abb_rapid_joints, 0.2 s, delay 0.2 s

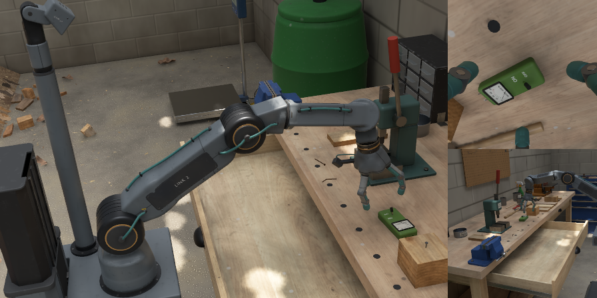R joints -1 52 49 -23 80 -58, 758 14 985, 21 -1 -98, 78 60 16, 103, tips 0 -59 147, 52 30 147, -52 30 147. Torso joints 473. Camera 163 -1235 1903, 13 86 -49, 98 -19 -8
MoveAbsJ [-1.3,51.8,48.5,-23.4,80.0,-57.9], vmax, fine, tool0;
g_MoveTo 102.8;
Set_thumb [0.0,-59.3,147.0];
Set_index [51.5,29.6,146.8];
Set_middle [-51.5,29.6,146.8];
Set_torso [473.3];

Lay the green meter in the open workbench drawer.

MoveAbsJ [-0.5,65.3,28.5,-26.3,88.8,-61.8], vmax, fine, tool0;
g_MoveTo 103.0;
Set_index [51.9,29.8,146.7];
Set_middle [-51.8,29.8,146.7];
